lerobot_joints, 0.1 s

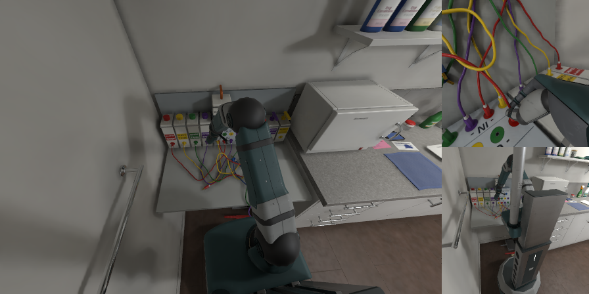R joints -10 43 98 10 -98, 677 68 964, 57 -51 -65, 7 81 -58, 0, tips 16 37 124, 16 54 125, 7 43 70. Torso joints 712. Base. Head -10 49. Camera 15 160 1661, 64 -11 -76, -17 -99 0
{"j1.pos": -9.5, "j2.pos": 42.5, "j3.pos": 97.6, "j4.pos": 9.9, "j5.pos": -98.5, "grip.pos": 0, "thumb_x.pos": 15.6, "thumb_y.pos": 37.0, "thumb_z.pos": 123.7, "index_x.pos": 16.2, "index_y.pos": 54.3, "index_z.pos": 125.2, "middle_x.pos": 6.5, "middle_y.pos": 43.4, "middle_z.pos": 70.3, "t1.pos": 712.2, "forward.pos": 0.0, "left.pos": 0.0, "turn_left.pos": 0.0, "pan.pos": -9.7, "tilt.pos": 49.3}

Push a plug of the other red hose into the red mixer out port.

{"j1.pos": -9.2, "j2.pos": 43.3, "j3.pos": 95.9, "j4.pos": 10.6, "j5.pos": -98.8, "grip.pos": 1, "thumb_x.pos": 17.4, "thumb_y.pos": 54.7, "thumb_z.pos": 116.7, "index_x.pos": 20.3, "index_y.pos": 35.5, "index_z.pos": 117.1, "middle_x.pos": 6.5, "middle_y.pos": 43.4, "middle_z.pos": 67.3, "t1.pos": 712.2, "forward.pos": 0.2, "left.pos": 0.0, "turn_left.pos": 0.0, "pan.pos": -9.8, "tilt.pos": 49.3}
